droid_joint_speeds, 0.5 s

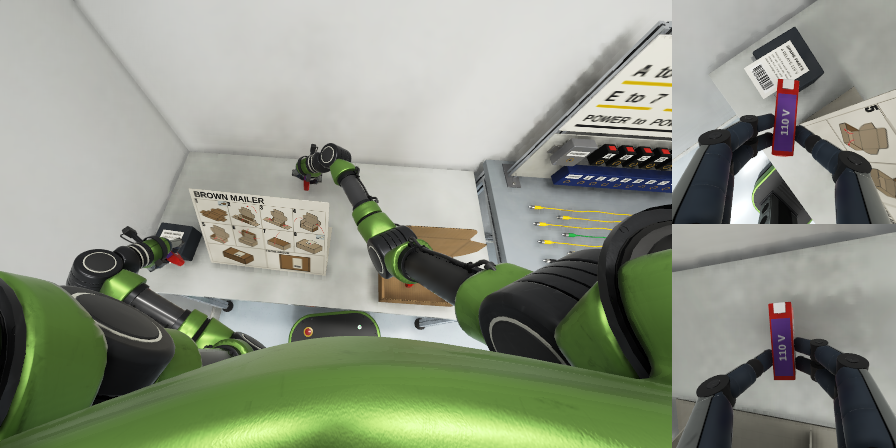R joints -19 26 62 46 -58 96, 670 59 875, 30 16 -94, -11 -97 -20, 17, tips 0 -17 144, 12 17 147, -12 18 147. L joints 54 -9 126 45 -102 83, 367 463 972, 29 24 -93, 64 -77 0, 17, tips 0 17 145, 12 -17 146, -12 -17 146. Torso joints 695. Base. Camera 95 -3 1678, 42 -4 -91, -8 -100 0

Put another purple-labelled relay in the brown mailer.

[0.13, -0.38, 1.09, -0.14, -0.54, 0.17, 0.98, 0.000, 0.000, 0.000, 0.000, 0.000, 0.000, 0.000, 0.000, 0.000, 0.00, 0.00, 0.00, 0.00, 0.00, 0.00, 0.99, 0.000, 0.000, 0.000, 0.000, 0.000, 0.000, 0.000, 0.000, 0.000, 0.000, 0.000, 0.000, 0.000]
